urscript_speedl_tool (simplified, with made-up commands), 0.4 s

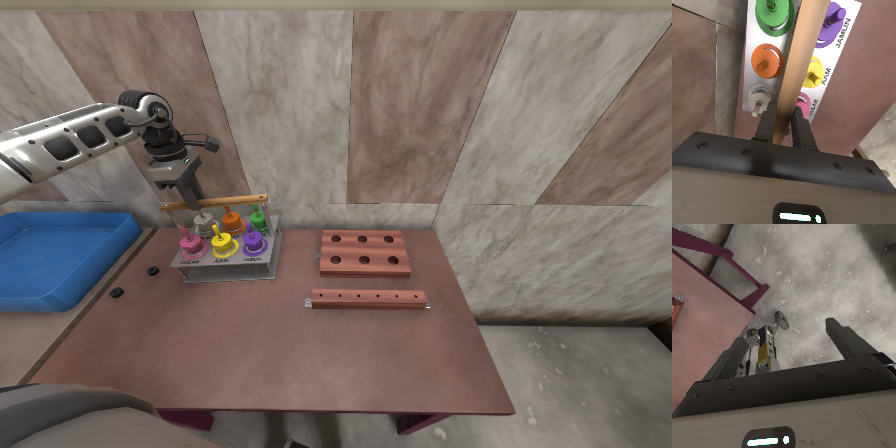R 449 289 26, 0 100 0, 81 0 -59, 110. L -342 334 442, 2 100 0, 6 0 -100, 21. Base. Camera 1342, 0 68 73, 100 0 0

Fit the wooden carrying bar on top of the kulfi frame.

right: speedl(in_tool([0.000, 0.000, 0.000, 0.00, 0.00, 0.00]), a=5)
right: rq_move(0)
left: speedl(in_tool([0.001, 0.001, 0.024, 0.00, 0.00, 0.00]), a=5)
left: rq_move(232)
set_base([0.000, 0.000, 0.000])
